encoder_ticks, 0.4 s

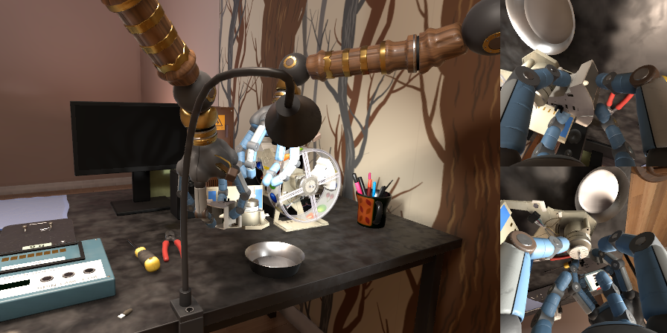R joints 24 50 -73 62 71 -76 -89, 745 -32 203, -11 39 -91, -47 79 40, 65, tips 0 -42 179, 42 0 179, 0 42 179, -42 0 179. L joints 27 73 -127 74 78 -31 16, 742 84 129, 20 -26 -94, -70 63 -32, 58, tips 0 38 177, 40 1 178, 0 -40 178, -36 1 177. Torso joints 621. Camera 35 405 383, 85 -49 -19, -49 -87 3
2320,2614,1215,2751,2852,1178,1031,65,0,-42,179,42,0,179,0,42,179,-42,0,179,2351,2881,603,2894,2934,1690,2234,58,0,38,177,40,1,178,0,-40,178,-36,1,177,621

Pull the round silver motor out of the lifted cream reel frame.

2256,2597,1236,2654,2856,1239,978,66,0,-42,179,43,0,179,0,43,179,-43,0,179,2357,2880,604,2899,2932,1697,2233,44,0,7,160,-8,-1,147,3,7,148,5,-2,151,621
